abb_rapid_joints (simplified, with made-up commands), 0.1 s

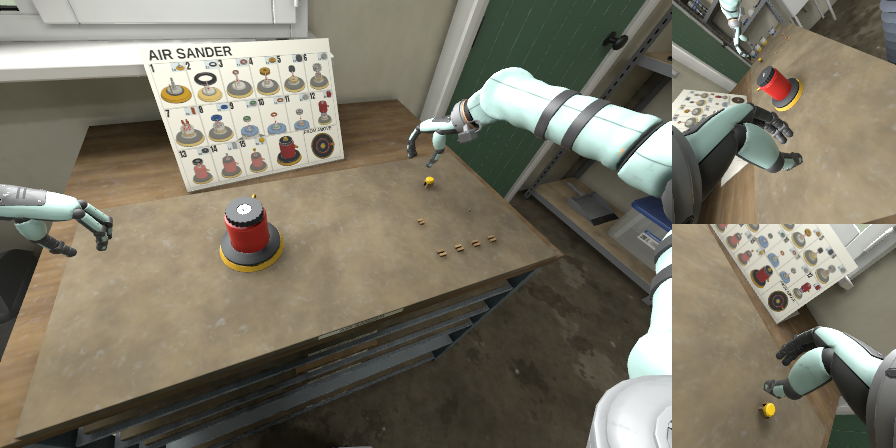R joints 79 87 -67 78 123 -57 1, 619 -431 121, 0 1 -100, 94 35 1, 32, tips 13 17 104, 20 62 105, 6 62 105. L joints 71 66 -43 93 133 -87 -16, 549 199 121, 0 0 -100, -17 98 0, 24, tips 13 -21 105, 20 -58 105, 6 -57 105. Torso joints 165. Base. Head -21 36. Camera 195 -32 476, 60 -29 -74, -35 -93 8
T_ROB_R: MoveAbsJ [79.1,86.9,-67.5,78.4,122.5,-57.1,1.3], v10, fine, tool0;
T_ROB_R: g_MoveTo 32.1;
T_ROB_R: Set_thumb [12.6,16.9,104.4];
T_ROB_R: Set_index [19.6,61.7,105.2];
T_ROB_R: Set_middle [5.7,61.5,105.1];
T_ROB_L: MoveAbsJ [71.2,65.8,-43.3,92.9,132.7,-86.8,-16.3], v10, fine, tool0;
T_ROB_L: g_MoveTo 23.7;
T_ROB_L: Set_thumb [12.6,-21.2,104.7];
T_ROB_L: Set_index [20.1,-57.6,105.1];
T_ROB_L: Set_middle [5.7,-57.4,105.2];
Set_torso [164.8];
Set_base [0.0,0.0,0.0];
Set_head [-21.1,35.6];

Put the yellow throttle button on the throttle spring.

T_ROB_R: MoveAbsJ [76.4,84.5,-67.5,68.5,128.2,-57.4,-9.2], v400, fine, tool0;
T_ROB_R: Set_thumb [12.6,17.1,104.4];
T_ROB_R: Set_index [19.6,61.8,105.2];
T_ROB_R: Set_middle [5.6,61.6,105.1];
T_ROB_L: MoveAbsJ [71.1,65.7,-43.4,92.8,132.6,-86.7,-16.4], v10, fine, tool0;
T_ROB_L: g_MoveTo 23.3;
T_ROB_L: Set_thumb [12.8,-21.5,104.3];
T_ROB_L: Set_index [20.0,-57.0,105.0];
T_ROB_L: Set_middle [5.6,-57.2,105.1];
Set_base [0.0,0.1,0.0];
